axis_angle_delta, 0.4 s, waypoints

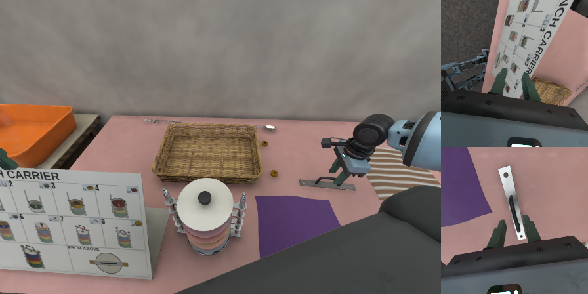R 369 -516 867, 0 0 -100, 91 -42 0, 37. L 439 279 1131, 0 0 -100, 97 -25 0, 32. Base. Head -18 46. Camera 161 -25 1371, 66 -22 -72, -31 -95 0

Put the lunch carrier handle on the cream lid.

right position: 0.1 0.1 -2.4
left position: 0.0 0.0 0.0
base: 0.0 0.0 0.0
